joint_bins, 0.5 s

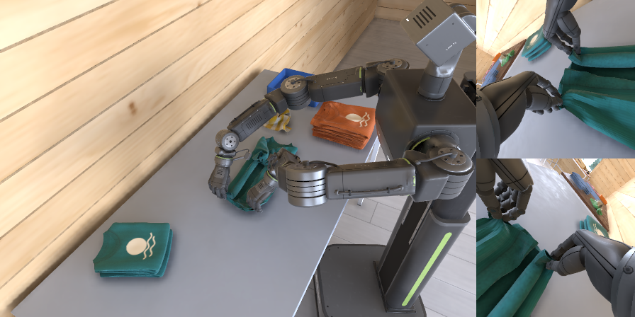R joints 75 14 -98 50 115 -45 -51, 621 -20 53, -1 -1 -100, 30 95 -1, 0, tips 14 32 105, 19 44 106, 6 41 106, -11 38 102, -24 40 92. L joints 90 9 -123 97 52 -78 130, 503 24 52, 0 0 -100, -89 -46 1, 0, tips 15 -43 104, 17 -54 105, 4 -37 105, -11 -40 102, -23 -42 92. Torso joints 744. Base. Camera 484 780 981, 7 -73 -68, -100 -5 -5

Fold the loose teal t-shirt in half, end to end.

129 129 128 131 127 129 130 0 128 128 128 128 128 128 128 128 128 128 128 128 128 128 128 130 127 127 128 130 129 129 0 128 128 128 128 128 128 128 128 128 128 128 128 128 128 128 128 128 128 128
